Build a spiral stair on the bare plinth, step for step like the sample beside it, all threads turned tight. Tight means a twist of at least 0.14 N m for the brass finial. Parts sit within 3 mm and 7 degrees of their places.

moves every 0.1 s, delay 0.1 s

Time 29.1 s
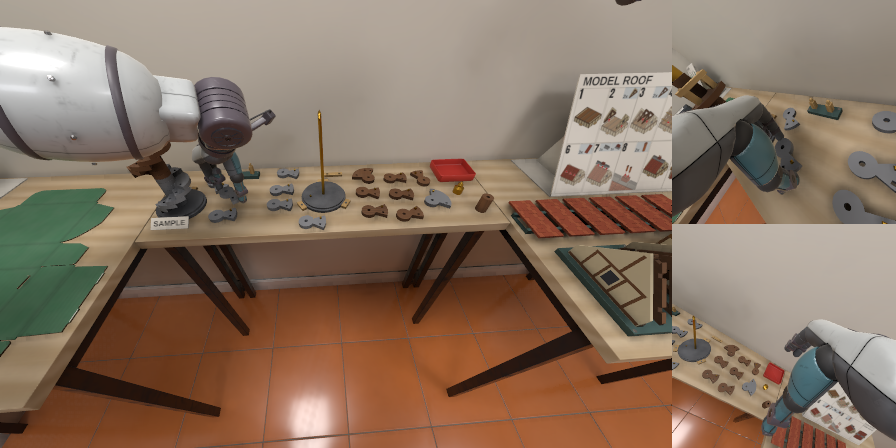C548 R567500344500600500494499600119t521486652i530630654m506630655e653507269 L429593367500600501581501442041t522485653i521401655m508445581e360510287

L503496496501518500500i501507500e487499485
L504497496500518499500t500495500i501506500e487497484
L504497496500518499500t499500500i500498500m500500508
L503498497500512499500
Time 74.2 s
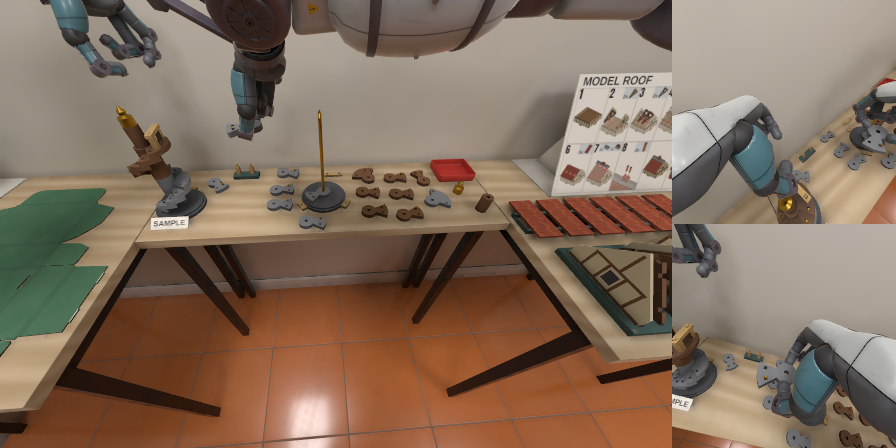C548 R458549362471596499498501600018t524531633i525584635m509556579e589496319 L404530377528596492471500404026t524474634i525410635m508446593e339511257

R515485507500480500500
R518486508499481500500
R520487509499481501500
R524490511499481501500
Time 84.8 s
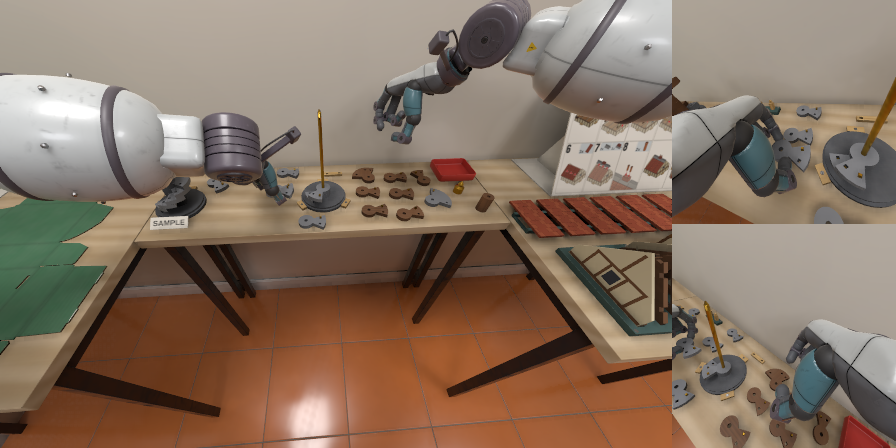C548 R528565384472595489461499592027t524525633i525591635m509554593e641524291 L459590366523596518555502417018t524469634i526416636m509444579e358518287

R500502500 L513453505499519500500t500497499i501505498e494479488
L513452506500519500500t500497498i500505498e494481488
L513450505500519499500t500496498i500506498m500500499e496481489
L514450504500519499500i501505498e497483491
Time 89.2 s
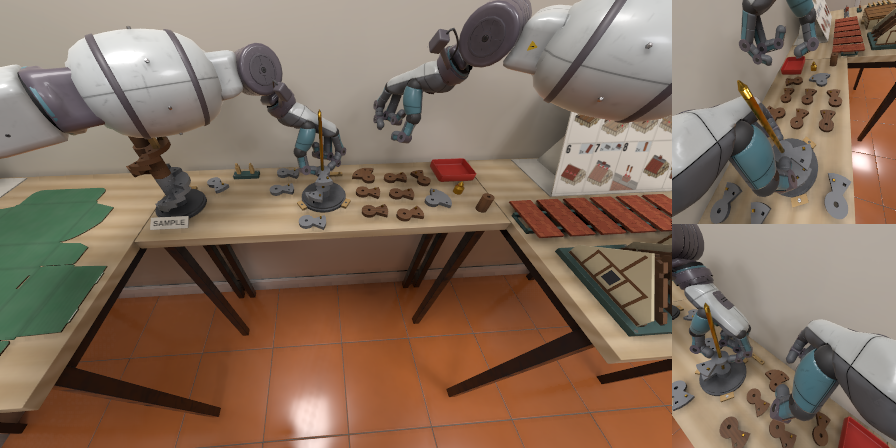C548 R529564384472595489461499592027t524525633i525591635m509554593e641524291 L489590375507595470421487440017t525469633i525417636m509445581e377531305

L501525500
L500515500t499498499
L500507500
L501506500t499497499i501504498m500500499
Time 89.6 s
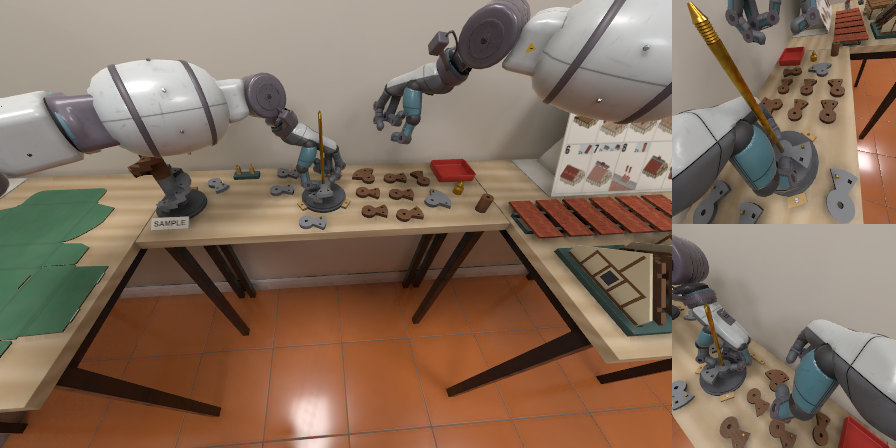C548 R529565384472595489461499592027t524525633i525591635m509554593e641524291 L489596375507595471421488440017t525468633i525417636m508444582e377535305

Li501505498m500500498
Lt499496499i501506498
Lt499495499m500500498
Li501507497
L501505500
L500501500501501499500
L500497500501501497500
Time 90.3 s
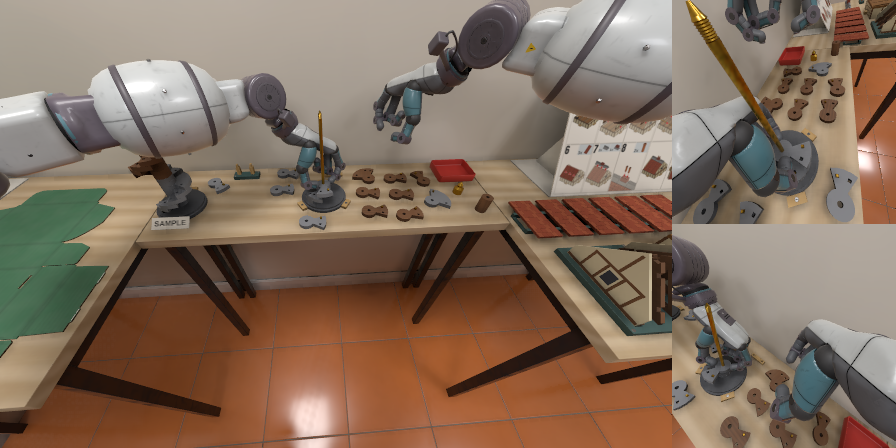C548 R529565384472595489461499592027t524525633i525591635m509554593e641524291 L489596375507595471421487440017t526468633i526417635m509444579e377535305

L499496500503502494500
L499497500505503492500
L498500499505502492500
L498503499503501494500i501505498
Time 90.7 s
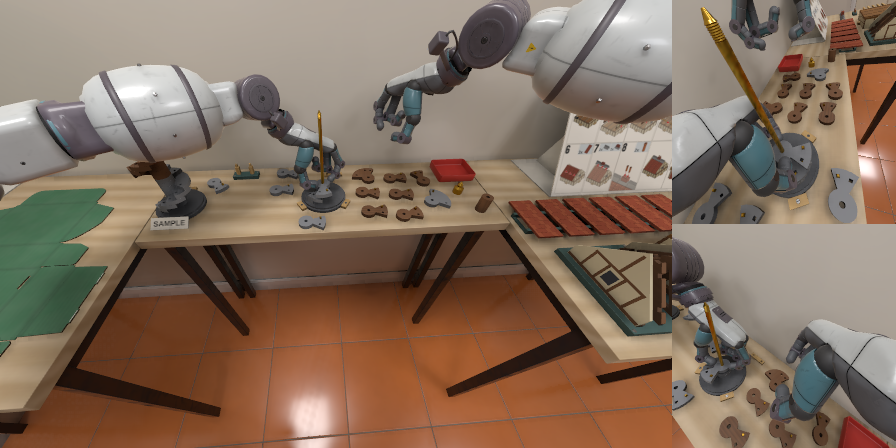C548 R529565384472595489461500592027t524525633i525591635m509554593e641524291 L489595375514596475419497442017t525469634i526417635m509444579e372539302

L499505500502501497500t499495497i501506498
L500507500t499494497i501507498
L500506500t499495498
L500505500
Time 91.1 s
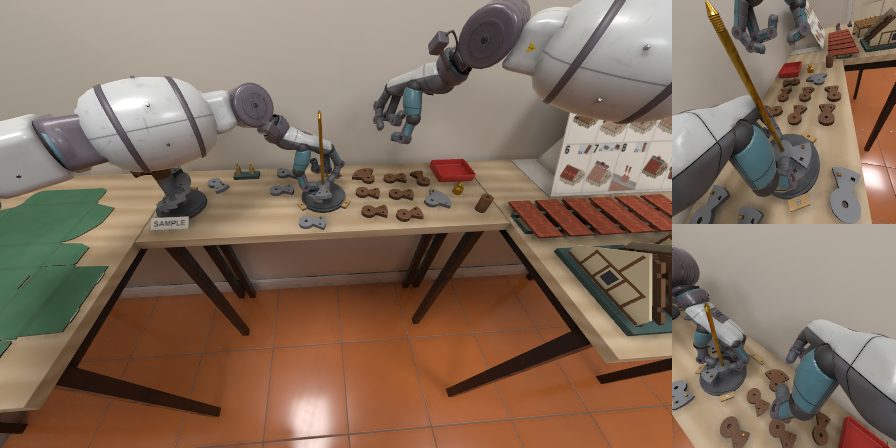C548 R529565384472595489461499592027t524525633i525591635m509554593e641524291 L489597375518596477418502443017t525468632i526416636m509444579e371541301

hold
hold
hold
L500502500t500498499i501504498
L500501500t500500499i500501500e499497500
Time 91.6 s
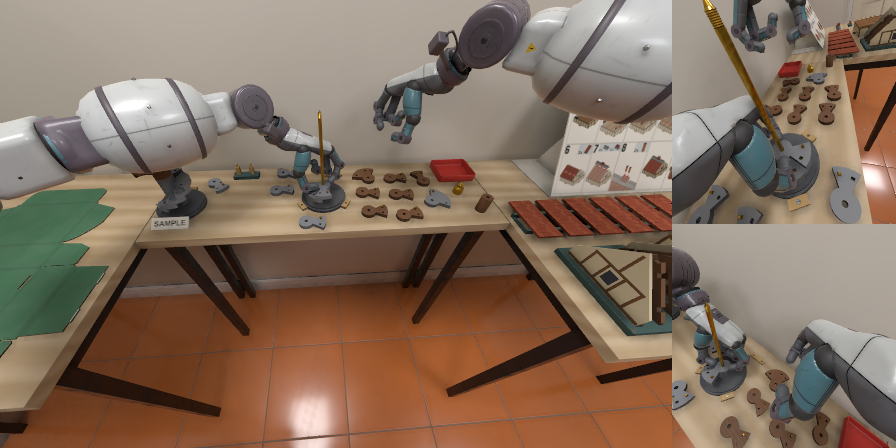C548 R529565384472595489461499592027t524525633i525591635m509554593e641524291 L489597375518596477418502443017t525468633i526416636m509444579e371541301

Lt500501500i500499500
hold
Lt500502500i500499500
Li500499500
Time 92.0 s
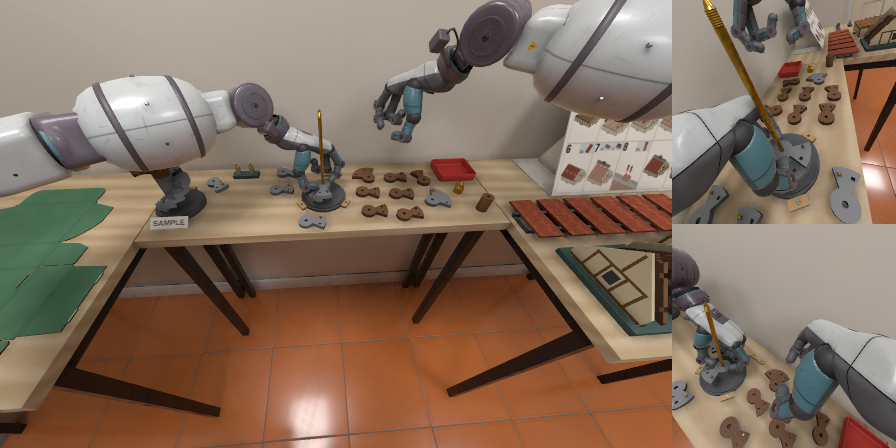C548 R529564384472595489461499592027t524525633i525591635m509554593e641524291 L489596375518596477418502443019t525469632i525415636m509444579e371540301

Lt500506502i499494500m500500501
Lt500506501i499493500m500501506
Lt499504500i499496499m500500507
L499498501m500500507
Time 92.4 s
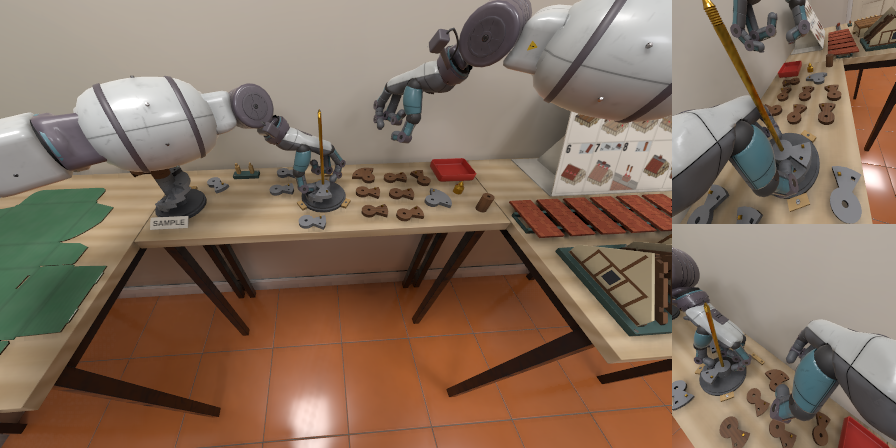C548 R529564384472595489461500592027t524525633i525591635m509554593e641524291 L489597375518596477418502443028t525475633i524409636m509445584e371540301

L499491502m500500507
L496485504501499501500t500499500m500501506
L485484509504495504500
L473487511506491505500m500500502e485481488
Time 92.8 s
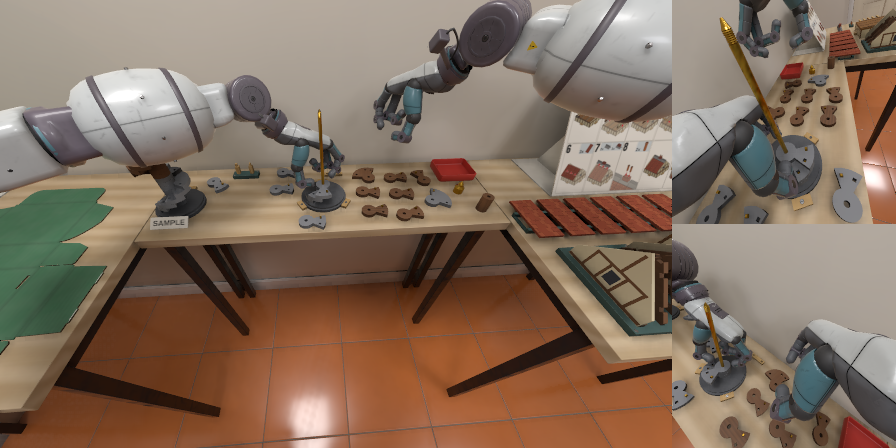C548 R529564384472595489461500592027t524525633i525591635m509554593e641524291 L486592377516597480420501440026t524474633i525409635m509446592e370537300

L471493502504486503500e478482481
L474500491501482501500m500500501e474487476
L479503486500481499500e476490476
L483503485500481499500
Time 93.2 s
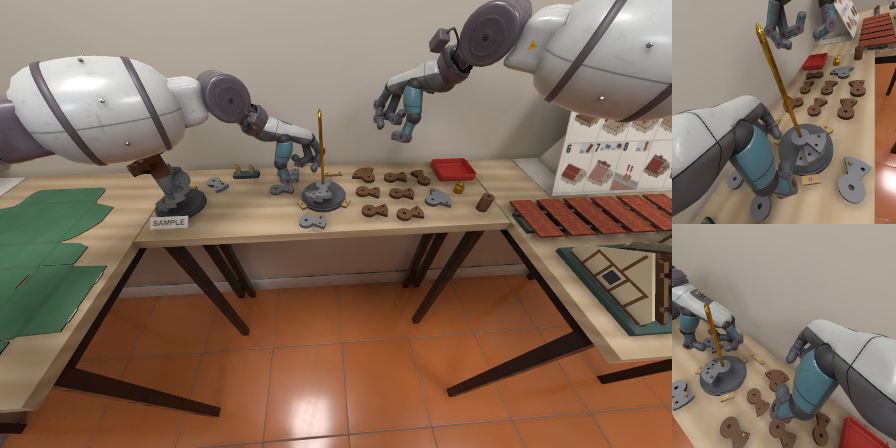C548 R529564384472595489461500592027t524525633i525591635m509554593e641524291 L475591376518598487436502423026t524474633i525409635m509446593e360531291

L487503485500481499500
L491504485499481499500
L494504486499481499500
L496503487500481500500
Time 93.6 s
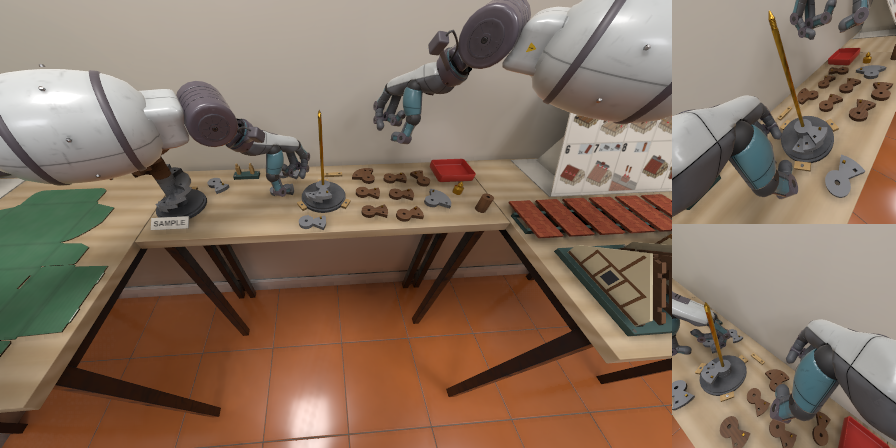C548 R529565384472595489461500592027t524525633i525591635m509554593e641524291 L471593370523597492460502408026t524474633i525409635m509446593e354530284

L498503486500481500500e496499495
L500503486500481499500e499500498
L502504486499480499500
L503504487499480499500
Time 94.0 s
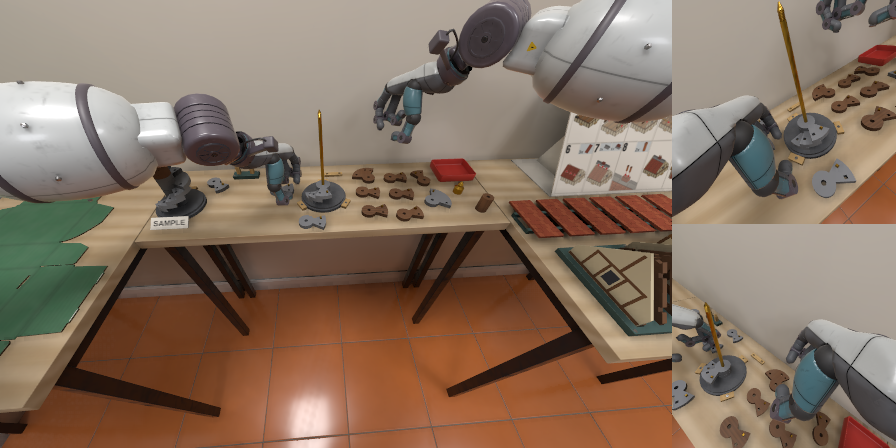C548 R529565384472595489461500592027t524525633i525591635m509554593e641524291 L470594364526597499488502401026t524474633i525409635m509446593e352531283

L505504487500481500500
L507504486500481500500
L509503486500481500500e513502515
L509504486500481500500e515501517
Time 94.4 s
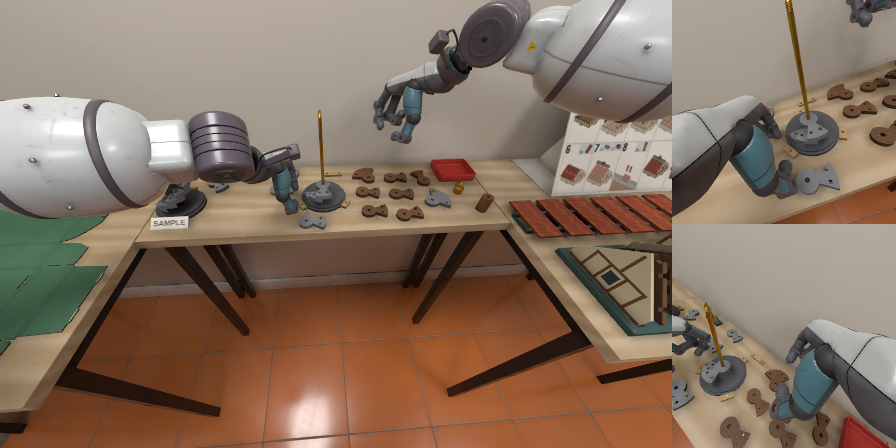C548 R529565384472595489461500592027t524525633i525591635m509554593e641524291 L473595359526596506516502401026t524474633i525409635m509446593e356533286

L509504487500481500500e517502519
L509505486500481500500e520503521
L509504487500481500500
L509503487500482500500
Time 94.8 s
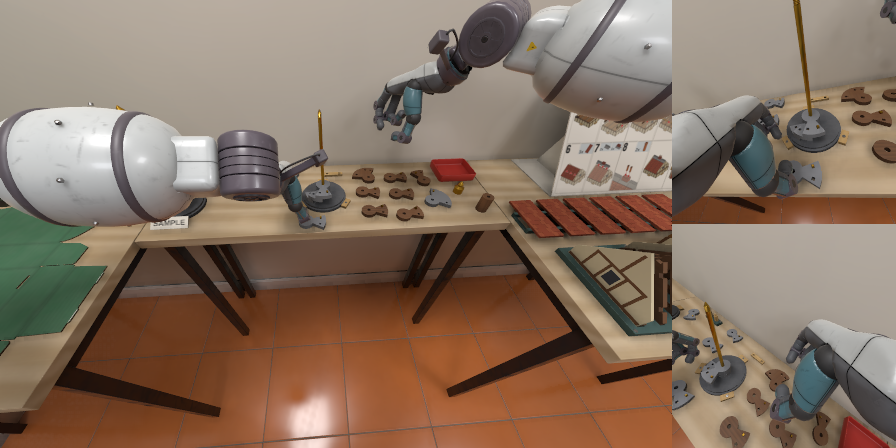C548 R529565384472595489461500592027t524525633i525591635m509554593e641524291 L476596353525596515543503410026t524474633i525409635m509446593e363534294

L508503489499484500500
L507503491499488501500
L505503495499492501500
L503502497499495501500e510498508
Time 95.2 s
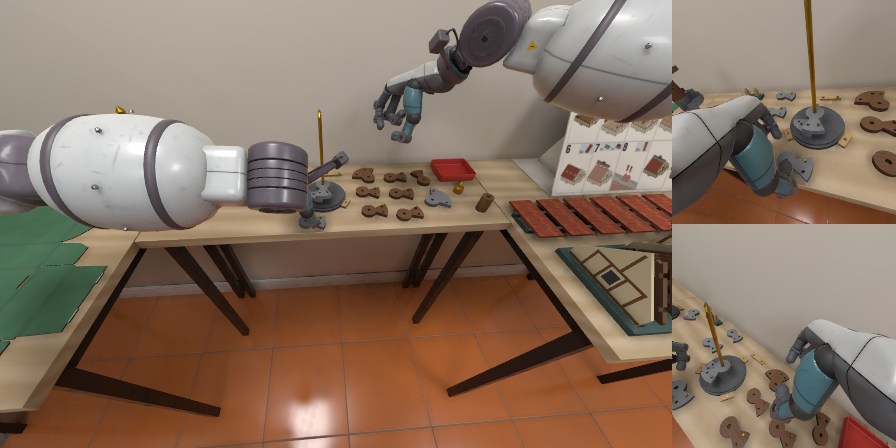C548 R529565384472595489461500592027t524525633i525591635m509554593e641524291 L478597350523596519559502419026t524474633i525409635m509446593e370537300

L501501498
L501500498500499500500
L501501499500499500500
hold
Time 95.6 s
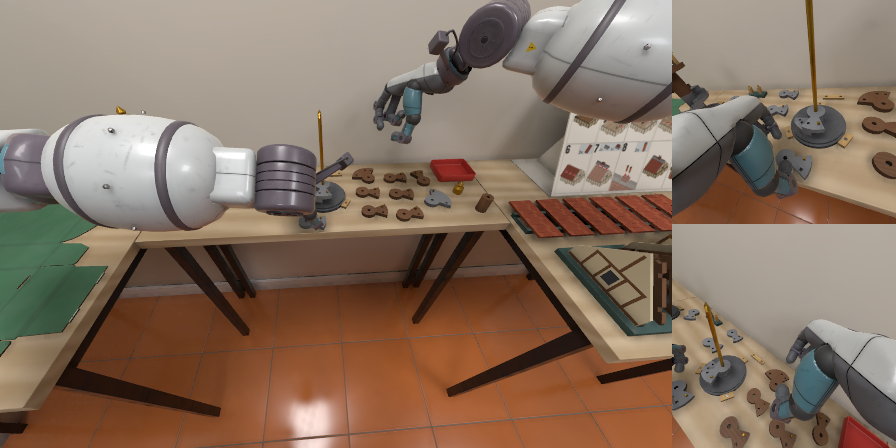C548 R529565384472595489461500592027t524525633i525591635m509554593e641524291 L479598349522596520561502421026t524474633i525409635m509446593e371537301

hold
hold
L499506500
L499512500
L499518500
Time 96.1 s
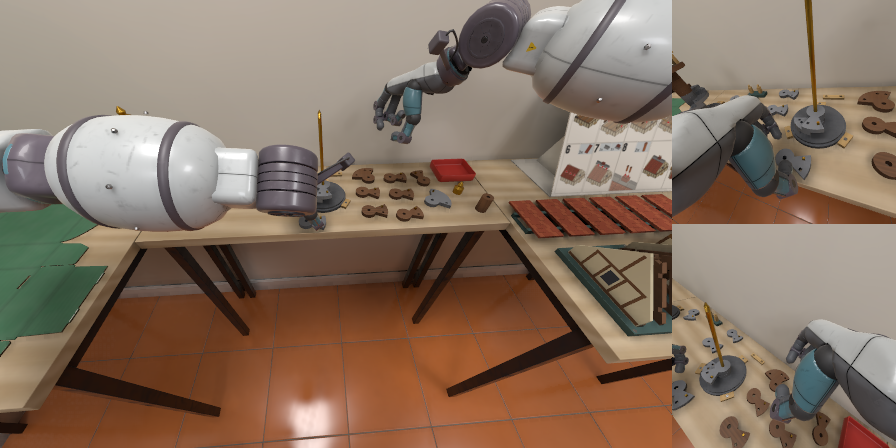C548 R529565384472595489461499592027t524525633i525591635m509554593e641524291 L479600350522596519562502421026t524474633i525409635m509446593e372538301

L500519500
L500516500e502505501
L500510500e502501501
L500505500e500502500
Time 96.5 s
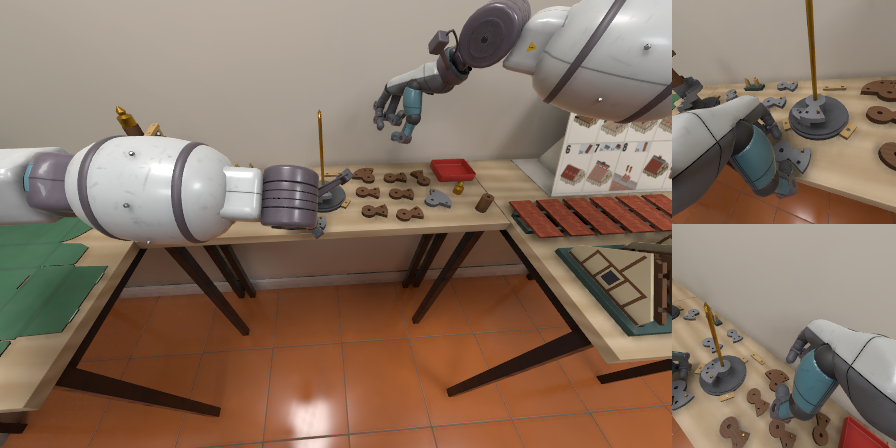C548 R529565384472595489461500592027t524525633i525591635m509554593e641524291 L479606350522596519561502421026t524474633i525409635m509446593e372541301

hold
Lt500501501
hold
hold
L500502500t500497501i501503500
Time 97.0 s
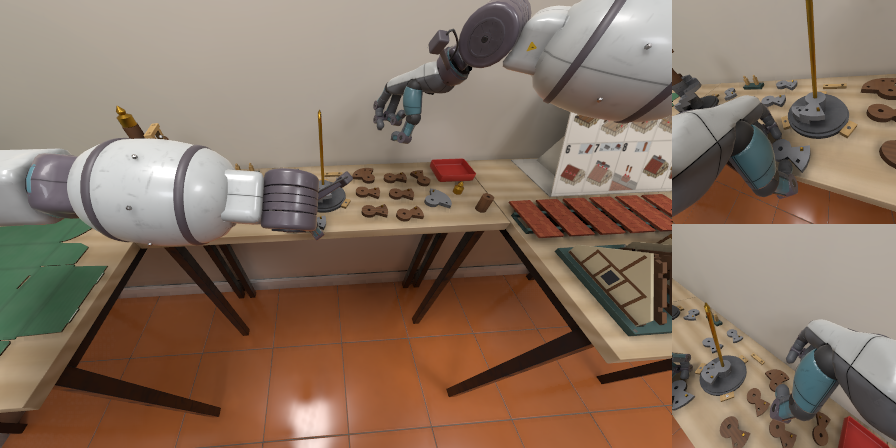C548 R529565384472595489461500592027t524525633i525591635m509554593e641524291 L479607350522596519561502421026t524474633i525409635m509446593e372541301

Lt500494500i501507500
Lt500490500i501510500
Lt500499500i500501500
Lt500498500i500501499m500500498
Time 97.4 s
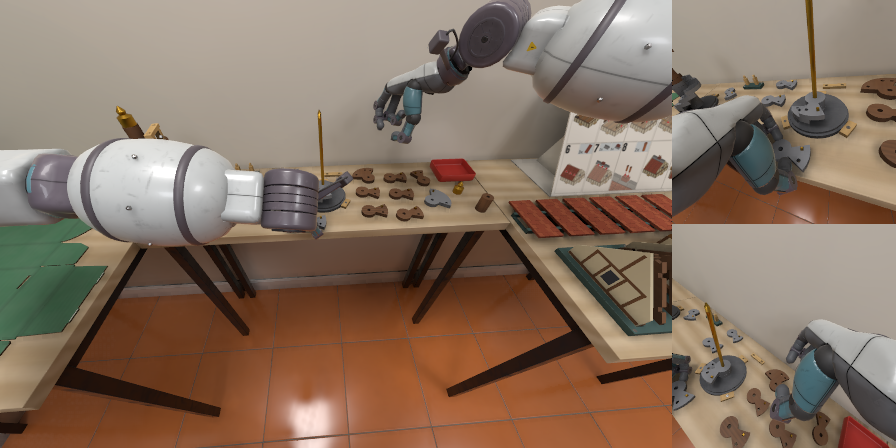C548 R529565384472595489461499592027t524525633i525591635m509554593e641524291 L479607350522596519561502421019t525470633i525414635m509446593e372541301

Lt500496499i501504498m500501496
Lt500495499i501505498
Lt500493498i501507498m500500496
Lm500500496
Lm500500496
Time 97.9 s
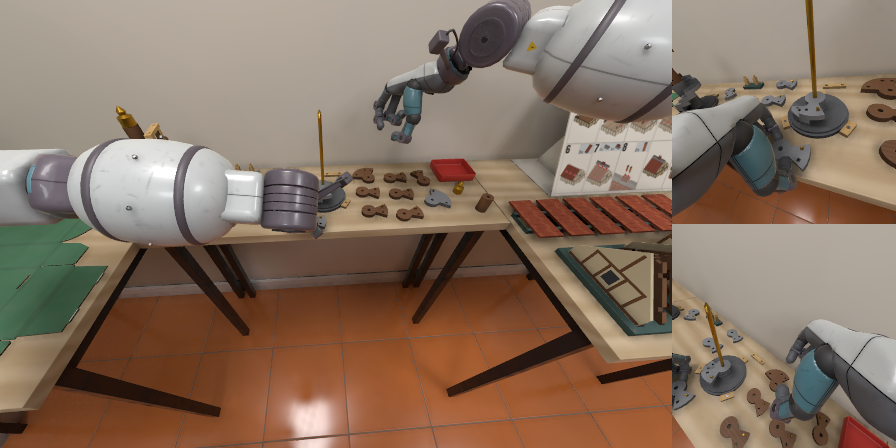C548 R529565384472595489461500592027t524525633i525591635m509554593e641524291 L479607350522596519561502421017t525468632i526416634m509446588e372541301

Lt500494499m500500496
Lm500500496
Lm500500496
L499497500
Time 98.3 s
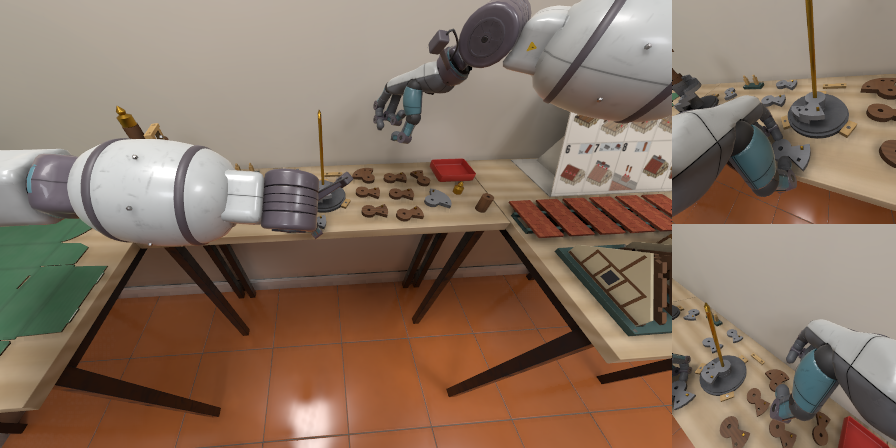C548 R529565384472595489461499592027t524525633i525591635m509554593e641524291 L479607350522596519561502421017t525468633i525416635m509446582e372541301

L499490500m500499497
L499477502500503500500t500495499i501505499
L497463506500507500500t500497499i501503499m500498498e488477491
L494453510500512500500t500498499m500499500e483470485
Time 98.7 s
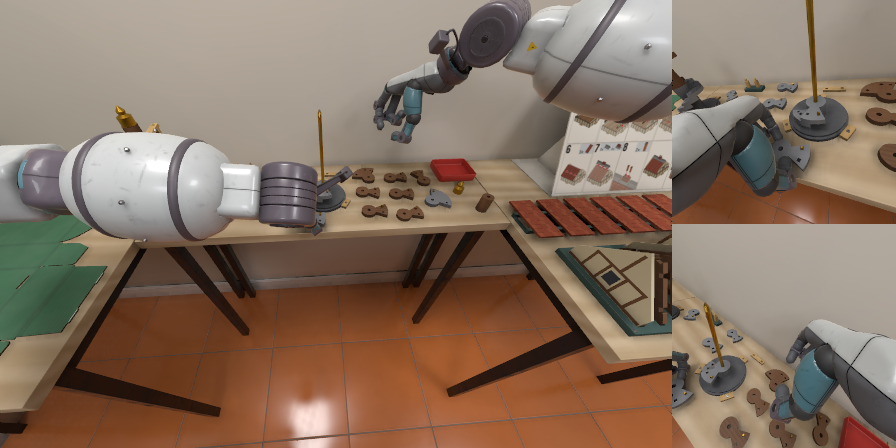C548 R529565384472595489461500592027t524525633i525591635m509554593e641524291 L478600350522596519559502419017t525468633i526415635m509445579e369536299

L492451514500516500500i500503499m500500501e479472480
L490452516500518500500m500500502e476474476
L489452517500518500500t500497499i500504499m500500501
L490452517500518499500t500496499i501505499
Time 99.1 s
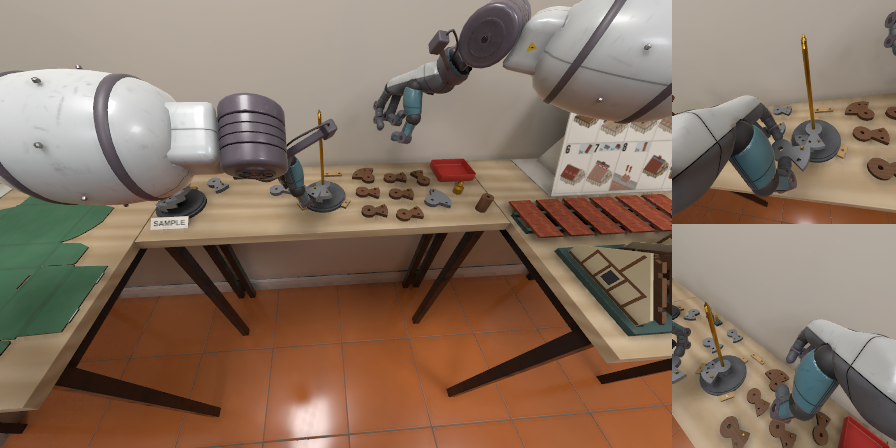C548 R529565384472595489461499592027t524525633i525591635m509554593e641524291 L475581356525596513539502408018t525468633i525415635m509445580e360525291

L491453516500519499500i501506498m500500499e483483479
L494454517500519499500t500495498
L498456518500518499500t500494498i501506498
L505461518500518499500
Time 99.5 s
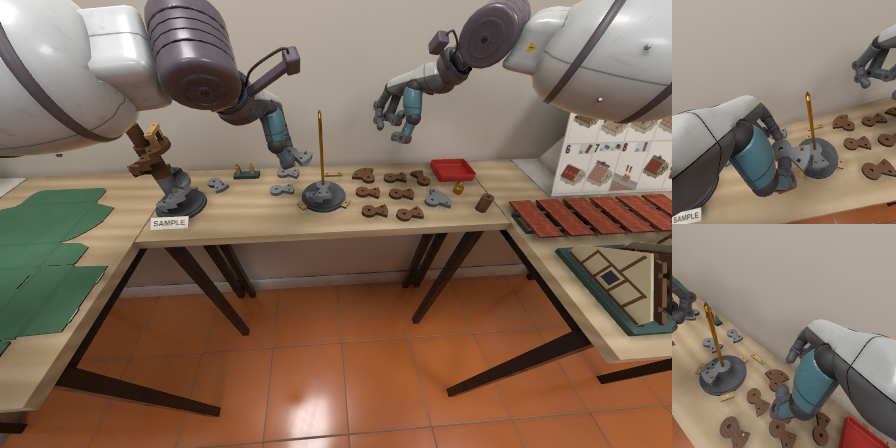C548 R529565384472595489461500592027t524525633i525591635m509554593e641524291 L473561362528596506513502401018t524468633i526416635m509445579e356519285

L511464518500518500500t500493498i501507498e507489505
L519469518500518500500e513489512
L527474519500518499500e519491518
L529482517500516499500
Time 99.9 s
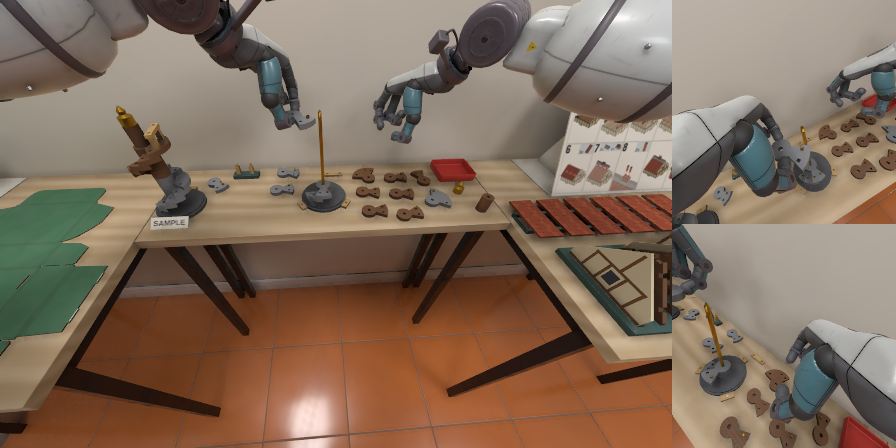C548 R529564384472595489461500592027t524525633i525591635m509554593e641524291 L478546369528596498487502401017t524468633i525416635m509445579e361514290

L527489514501512499500
L520497509501508499500
L512504505500505500500
L505506502t501495499i501505499m500499499
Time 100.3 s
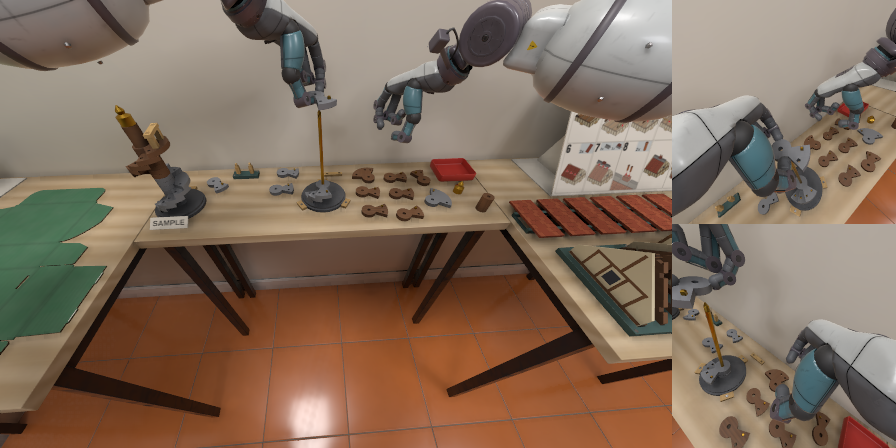C548 R529564384472595489461500592027t524525633i525591635m509554593e641524291 L488542374527596493470502405017t524468633i525416635m509445579e368514296

L501504501501501499500t500497499i500503499
L500502500501500499500m500500501
Lm500501502
hold
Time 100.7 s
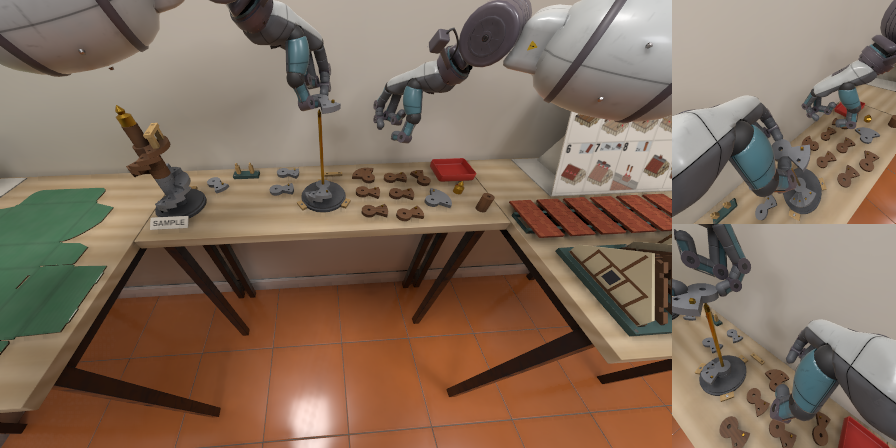C548 R529564384472595489461500592027t524525633i525591635m509554593e641524291 L489544374528596494469502405018t524468633i525415635m509444579e368515296

L500500500
hold
L499502500499500499500
L499505500498500498500
L499510500498500498500
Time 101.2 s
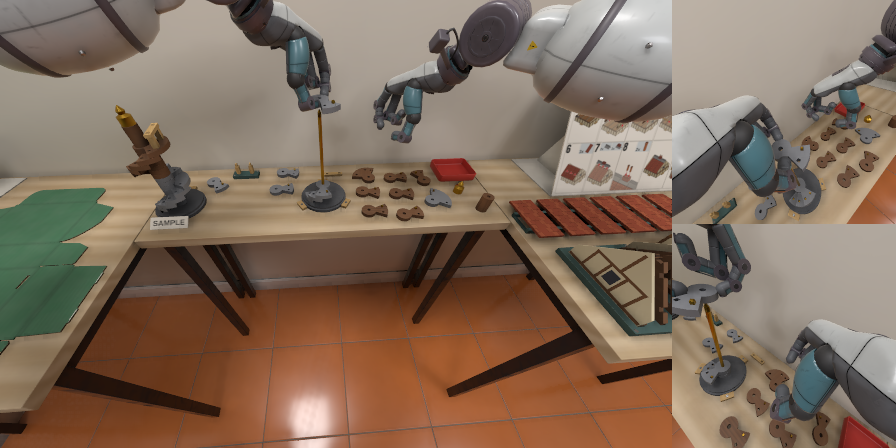C548 R529564384472595489461500592027t524525633i525591635m509554593e641524291 L489544374528596493469502405018t524468633i525415635m509445580e367516296

L499515500499500498500e498506499
L500523500499500499500e496508498
L500533500e496515499
L500542500e497518500
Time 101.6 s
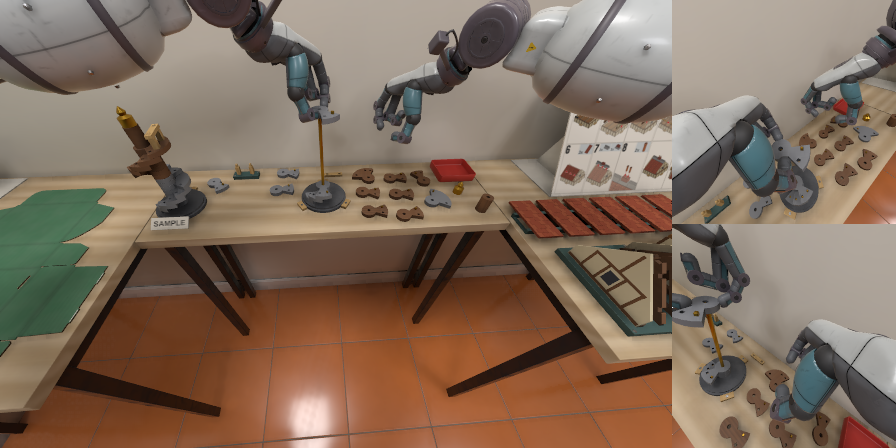C548 R529565384472595489461499592027t524525633i525591635m509554593e641524291 L489553374530595491469501405018t524468633i525415635m509445580e366521296

L500544500
L500544500
L500545500
L500544500e499519500
